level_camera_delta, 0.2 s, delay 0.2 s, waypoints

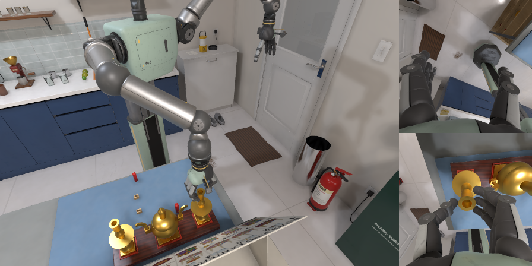R -15 674 477, 0 100 0, -93 0 -37, 31, tips 0 -24 145, 23 23 147, 0 25 147, -23 22 147. L 336 389 1142, 0 100 0, -68 0 -73, 126, tips 0 76 145, 23 -74 147, 0 -74 147, -23 -74 147. Base. Camera 906, -2 63 78, 100 3 0

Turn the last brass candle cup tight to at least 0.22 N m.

R499500502501417500493t500508500i500492500m500500499r500492500 L500500500500500500500 B500500500
